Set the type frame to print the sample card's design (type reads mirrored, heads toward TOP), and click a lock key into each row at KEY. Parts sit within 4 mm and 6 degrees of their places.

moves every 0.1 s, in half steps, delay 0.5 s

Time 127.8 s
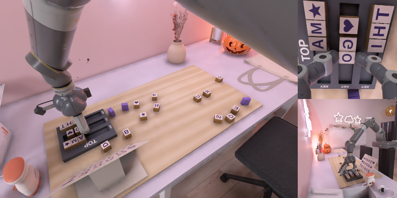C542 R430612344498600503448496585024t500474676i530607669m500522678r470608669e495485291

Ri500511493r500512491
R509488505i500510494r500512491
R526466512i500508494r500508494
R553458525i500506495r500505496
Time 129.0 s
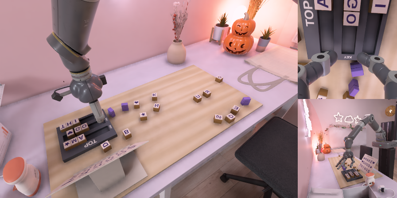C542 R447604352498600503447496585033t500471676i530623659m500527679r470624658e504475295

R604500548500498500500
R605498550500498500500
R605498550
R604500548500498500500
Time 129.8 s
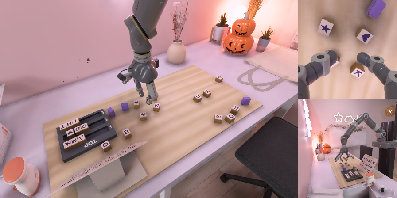C542 R492603374498600503444496583033t500471676i530625657m500527679r470624657e527466308

R604500548500498500500
R605498550501498498500
R604498548501498498500
R602498547500498500500
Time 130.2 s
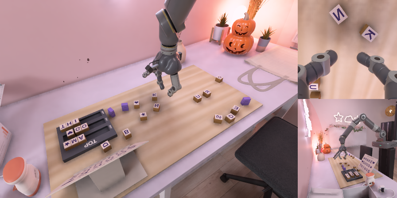C542 R515603386498600504443496582033t500471676i530625657m500527679r470624657e539466315

R604500548500498500500
R604498551
R604500548501498498500
R600502547
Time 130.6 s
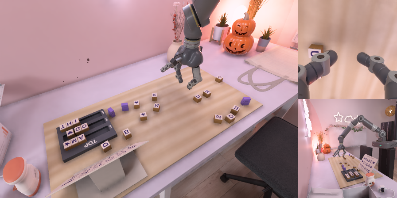C542 R538603397498600504441496581033t500471676i530625657m500527679r470624657e551468321

R597504545
R582510537500498500500
R557516526
R531516516
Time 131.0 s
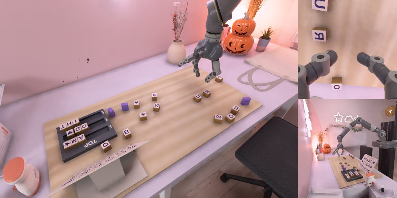C542 R561602408498600503440496580033t500471676i530625657m500527679r470624657e563474327

R512508508
hold
hold
hold
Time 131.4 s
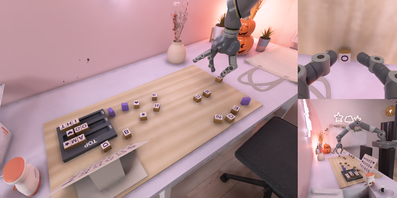C542 R581603418498600503439496579033t500471676i530625657m500527679r470625657e574482332

R500516500
R499530502502498501500
R500536503
R502530501
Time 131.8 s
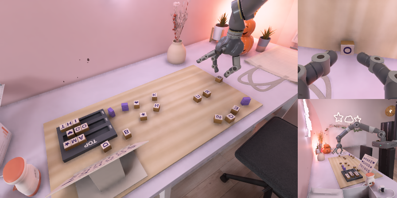C542 R586606420498600503439496579033t500471676i530625657m500527679r470624657e577486333

R501520498
R498512499
hold
hold
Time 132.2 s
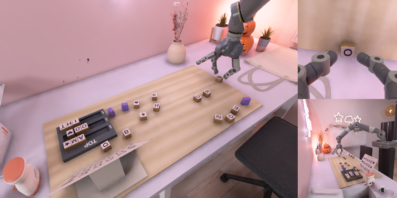C542 R585609420498600504438496579033t500471676i530625657m500527679r470625657e577488334

hold
Rt500506500m500494500
hold
Rt500506500m500494500
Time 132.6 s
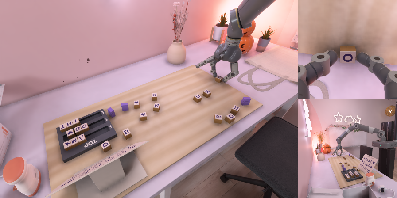C542 R586614420498600504438495578033t500471676i530625657m500527679r470625657e577490335

Rt500502499m500497499
Rt500504498i500496504m500493497r500496504
Ri500493506r500494505
Rt500505499i500493506m500493498r500493506
Ri500494505r500492506
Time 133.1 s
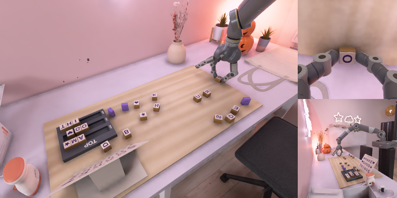C542 R585614420498600504438495578026t500474676i530625657m500523679r470625657e577490335

Ri500495504r500492506
Rr500492506
hold
R500482500r500496503
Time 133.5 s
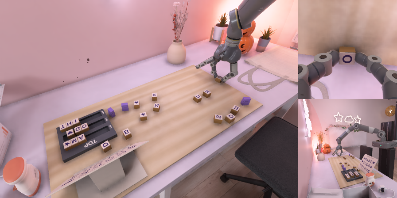C542 R586614420498600504438495578024t500475676i530623659m500522678r470623658e577490335

R500452500
R479434490
R446436474i500499501r500500499
R415452460500502500500
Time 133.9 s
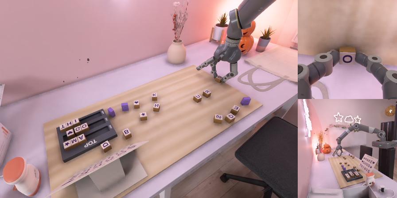C542 R586614420498600504438495578024t500475676i530615665m500523678r470612667e577491335

R400474453i500500499r500499500
R397492450500502500500
R396500452
R395500450500502503500
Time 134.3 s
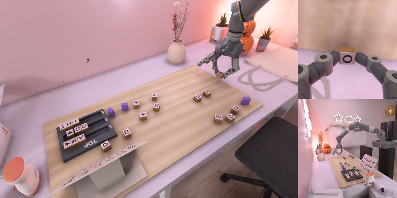C542 R584605419497600504438495578024t500475676i530614666m500523678r470608670e576484333

R393500449e441474473
R396500449500502500500e440478471
R395500450500502500500e444480473
R397502450502502501500
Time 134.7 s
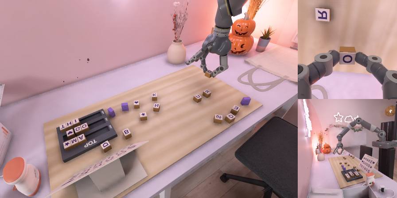C542 R564599409498600505439494579024t500475676i530611668m500523678r470607669e566472326

R397500450502504501500
R396502449
R395500450502502501500
R396500452503502503500
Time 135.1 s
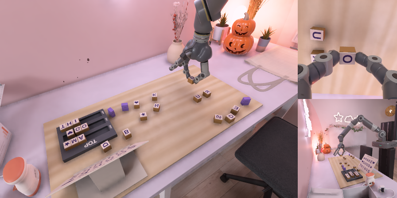C542 R541599398497600506441493580024t500475676i530609670m500523678r470607670e553466319

R395500450
R396502449502502501500
R396502449502504501500
R396502449
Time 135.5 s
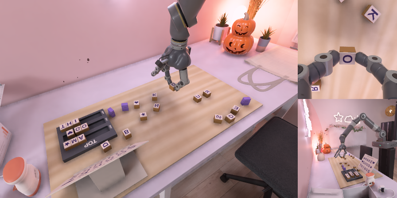C542 R518599387496600507443492581024t500475676i530609670m500523678r470607670e541463313

R395500450502502501500
R396500452
R396500452503502503500
R396502449
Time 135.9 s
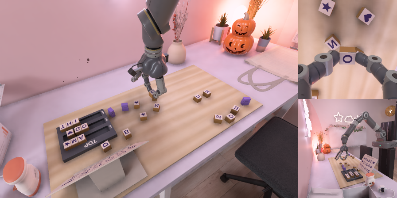C542 R498599377495600509444490582024t500475676i530609670m500523678r470607670e529462306

R396502449502502501500
R399506452502502501500
R402512454
R421518463502500501500
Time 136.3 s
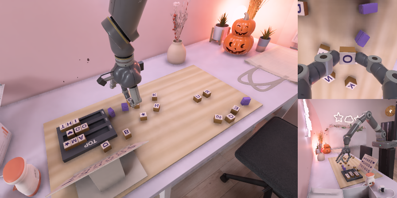C542 R472600364495599510446489583024t500475676i530609670m500523678r470607670e517464298

R447526475
R474524488
R490512496
R498502499
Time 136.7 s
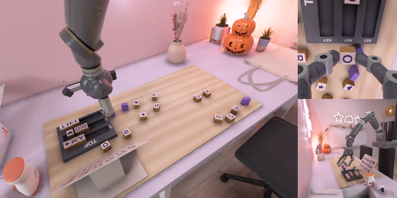C542 R449601353495599512448487584024t500475676i530609670m500523678r470607670e506469290

hold
hold
R502508501500502500500
R502514501499504502500
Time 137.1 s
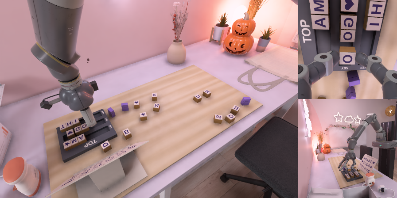C542 R437605347495599512448487584024t500475676i530609670m500523678r470607670e498475287

R502518501
R502516501
R500510500
R501504498
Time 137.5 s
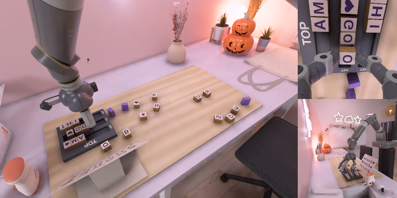C542 R437606347494599512448486584024t500475676i530609670m500523678r470607670e498475287

R501502498498500499500
R500504500495500496500
R499506504491500495500
R496508505490500494500
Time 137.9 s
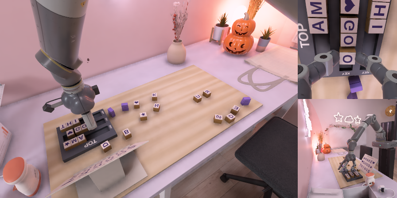C542 R437609347494599512449487585024t500475676i530609670m500523678r470607670e498477288

R490506499493500496500
R485502492496500499500
R482500490
R482500490
